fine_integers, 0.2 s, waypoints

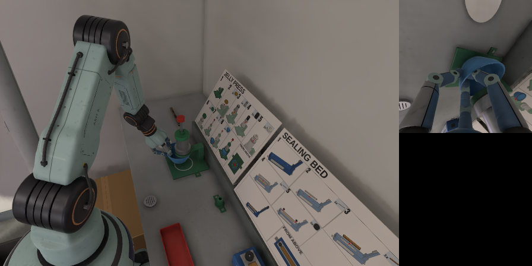R 338 293 825, 38 -13 -92, 87 -29 40, 1, tips 0 -12 147, 6 3 145, -5 3 146. Base. Camera 104 -390 1571, 38 65 -66, 87 -49 1
33832,29323,82506,22625,16226,3354,70,0,-1239,14696,609,293,14545,-525,271,14603,0,0,0

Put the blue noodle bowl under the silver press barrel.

33962,26718,82306,22593,16209,3329,0,0,-279,14215,-403,-181,13920,482,-300,13951,-24,-3,0
